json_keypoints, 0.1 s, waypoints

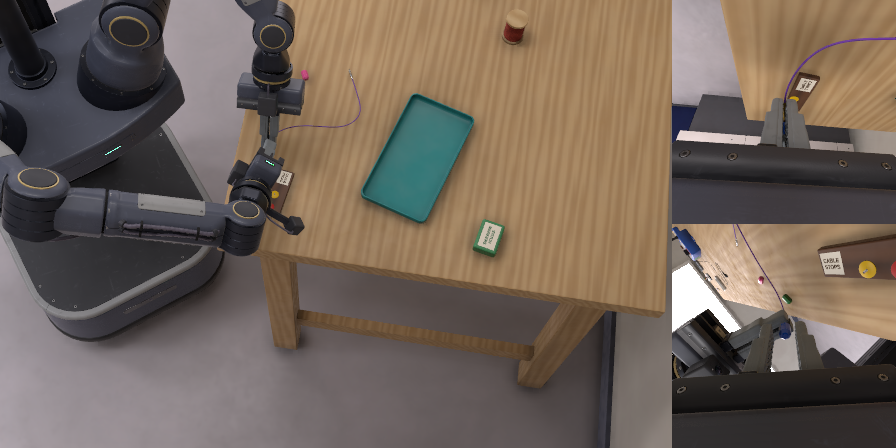R 370 286 888, -68 53 -50, 11 -61 -79, 22. L 346 305 876, 39 -31 -87, 61 79 0, 3. Camera 1112 -21 2438, -33 21 -92, 50 87 1
{"right": {"points": [451.6, 222.7, 948.9, 367.6, 299.3, 905.0, 372.1, 273.5, 871.7]}, "left": {"points": [298.4, 342.3, 980.0, 352.5, 314.4, 875.9, 338.6, 296.5, 876.0]}}

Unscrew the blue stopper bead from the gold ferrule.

{"right": {"points": [451.6, 221.9, 948.3, 367.6, 298.5, 904.5, 371.8, 272.5, 871.4]}, "left": {"points": [299.2, 342.4, 979.7, 352.1, 313.8, 875.4, 339.8, 297.7, 875.5]}}
